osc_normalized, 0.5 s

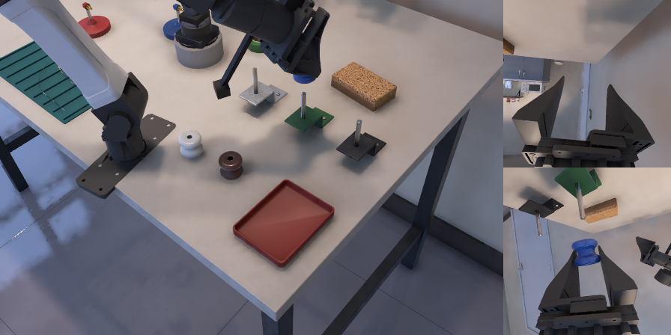R 309 -102 144, 44 68 -59, -85 53 -1, 38. L 285 304 112, 81 -6 -58, 14 99 10, 75. Camera 614 -704 636, -40 55 -73, 84 53 -5

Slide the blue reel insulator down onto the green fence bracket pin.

[-0.074, -0.001, -0.147, -0.008, 0.019, -0.029, 0.27, 0.000, 0.000, 0.000, 0.000, 0.000, 0.000, -1.00]
